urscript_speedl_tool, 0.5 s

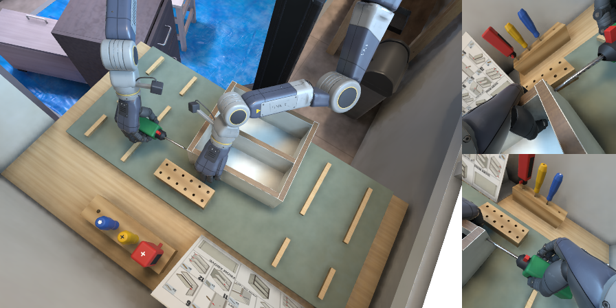R -188 722 344, 31 94 13, -43 26 -87, 35, tips 17 20 125, 22 71 126, 4 71 126, -12 70 122, -27 68 109. L -17 776 244, 3 100 2, 50 -4 87, 10, tips 15 -29 124, 19 -54 125, 4 -55 125, -13 -55 121, -28 -53 110. Base. Camera 840, 7 93 35, 100 -7 0

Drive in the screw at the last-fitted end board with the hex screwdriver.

speedl(in_tool([-0.041, -0.001, -0.008, 0.00, 0.00, 0.00]), a=5) # right
rq_move(203) # right
set_thumb([-0.002, 0.001, 0.000]) # right
set_index([-0.002, -0.005, -0.004]) # right
set_middle([0.001, -0.002, -0.002]) # right
set_ring([-0.001, -0.002, -0.001]) # right
set_little([0.000, 0.000, 0.000]) # right
speedl(in_tool([0.000, 0.000, 0.000, 0.00, 0.00, 0.00]), a=5) # left
rq_move(255) # left
set_thumb([0.000, 0.000, 0.000]) # left
set_index([0.000, 0.000, 0.000]) # left
set_middle([0.000, 0.000, 0.000]) # left
set_ring([0.000, 0.003, -0.001]) # left
set_little([-0.002, 0.000, -0.002]) # left
set_base([0.000, 0.000, 0.000])
